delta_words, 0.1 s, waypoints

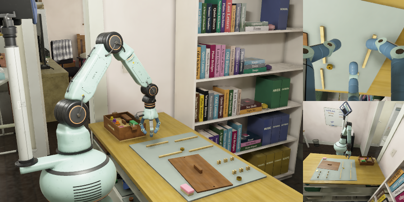R -9 658 1640, 2 100 3, -12 -2 99, 49, tips 0 -32 146, 28 16 147, -28 16 147. Base. Camera 1586, 0 28 96, 100 1 0

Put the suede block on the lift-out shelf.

R right 30 down 10 near 70 tipnear 1 cw 7 tipleft 1 close 1t500500500i500500500m500500500 B500500500
